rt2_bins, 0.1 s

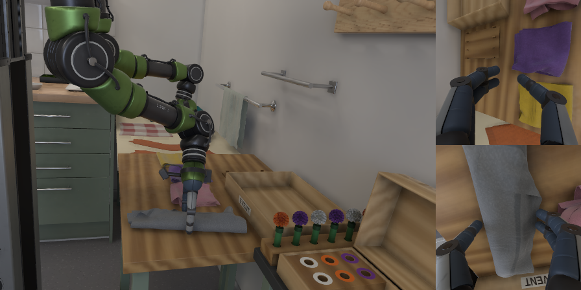R 357 -126 19, 0 0 -100, 14 99 0, 91, tips 0 -54 146, 12 54 147, -12 54 147. L 440 278 123, 41 -38 -83, -90 0 -44, 29, tips 0 24 145, 12 -23 147, -12 -22 147. Camera 199 -919 455, 25 93 -28, 97 -23 10

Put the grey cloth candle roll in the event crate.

0 128 127 128 128 128 128 81 128 128 128 128 126 128 128 127 128 128 128 128 128 128 128 195 128 128 128 128 128 128 128 128 128
